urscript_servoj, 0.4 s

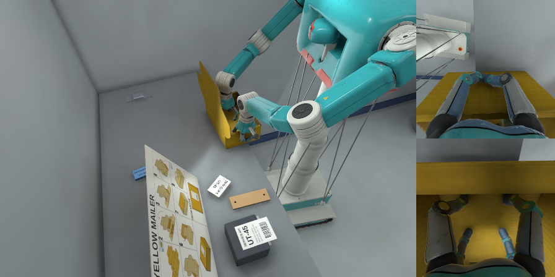R joints 41 10 -48 65 38 -86 -98, 457 -91 15, 0 1 -100, -81 58 1, 79, tips 0 -46 123, 47 0 123, 0 46 123, -46 0 123. L joints 61 25 -87 83 64 -69 -50, 413 91 35, 3 1 -100, 57 82 2, 11, tips 0 4 120, 5 0 121, 0 -20 118, -20 0 118. Torso joints 673. Base. Camera 649 799 891, -7 -66 -75, -98 17 -6
servoj([0.7222, 0.1791, -0.8313, 1.1329, 0.6613, -1.5009, -1.7070]) # right
rq_move(95) # right
set_thumb([0.000, -0.046, 0.123]) # right
set_index([0.047, 0.000, 0.123]) # right
set_middle([0.000, 0.046, 0.123]) # right
set_ring([-0.046, 0.000, 0.123]) # right
servoj([1.0656, 0.4379, -1.5178, 1.4503, 1.1249, -1.2017, -0.8704]) # left
rq_move(232) # left
set_thumb([0.000, 0.004, 0.120]) # left
set_index([0.005, 0.000, 0.121]) # left
set_middle([0.000, -0.020, 0.118]) # left
set_ring([-0.020, 0.000, 0.118]) # left
set_torso([0.673])
set_base([0.000, 0.000, 0.0000])

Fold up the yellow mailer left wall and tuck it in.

servoj([0.7117, 0.1719, -0.8355, 1.0986, 0.6599, -1.4606, -1.7230]) # right
rq_move(96) # right
set_index([0.037, 0.000, 0.124]) # right
set_middle([0.000, 0.045, 0.123]) # right
set_ring([-0.050, 0.000, 0.124]) # right
servoj([1.0671, 0.4312, -1.5157, 1.4379, 1.1305, -1.2004, -0.8771]) # left
rq_move(225) # left
set_thumb([0.000, 0.007, 0.120]) # left
set_index([0.008, 0.000, 0.121]) # left
set_middle([0.000, -0.022, 0.118]) # left
set_ring([-0.022, 0.000, 0.118]) # left
